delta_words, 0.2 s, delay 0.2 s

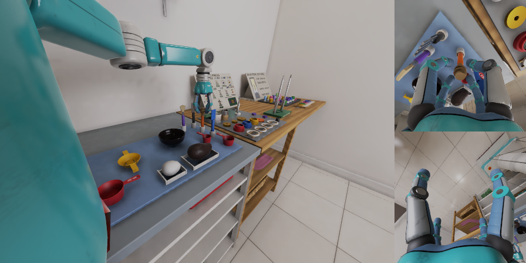R 505 -60 -174, 0 100 0, -64 0 77, 126, tips 0 -73 123, 72 0 123, 0 72 123, -72 0 123. L 25 170 604, 0 100 0, 75 0 66, 36, tips 0 24 124, 25 0 123, 0 -25 124, -25 0 123. Base. Head 50 25. Camera 291, 0 42 91, 100 0 0

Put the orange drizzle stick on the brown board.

R right 0t500500500m500500500r500500500 L right 0 close 30t500490499i491500499m500510500r509500499 B500500500
